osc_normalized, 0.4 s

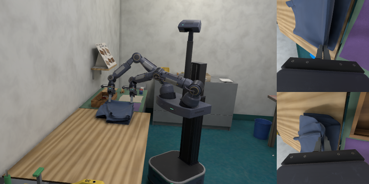R 571 -363 100, 31 45 -84, -48 -69 -55, 8. L 405 -246 99, 36 50 -79, -45 -64 -62, 3. Base. Camera 1374 1363 716, -52 -81 -26, -84 53 4

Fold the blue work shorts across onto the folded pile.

[-0.040, -0.044, -0.038, 0.009, -0.006, -0.016, 0.90, -0.030, -0.040, -0.040, 0.027, -0.016, -0.001, 0.91, 0.000, 0.000, 0.000]
